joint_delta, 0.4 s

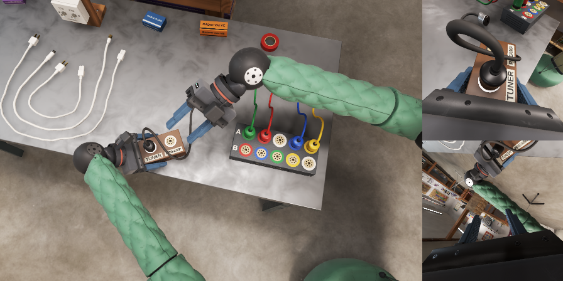R joints 73 2 -58 61 102 -62 -97, 937 300 270, -4 87 -49, -64 -40 -66, 56. L joints 66 26 -42 29 99 -103 75, 1000 371 21, -19 -78 -60, -97 24 -1, 83. Torso joints 619. Camera 717 365 967, 23 -15 -96, -54 -84 1

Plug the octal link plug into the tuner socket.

R500500500499500500499500 L501507495517492499510523
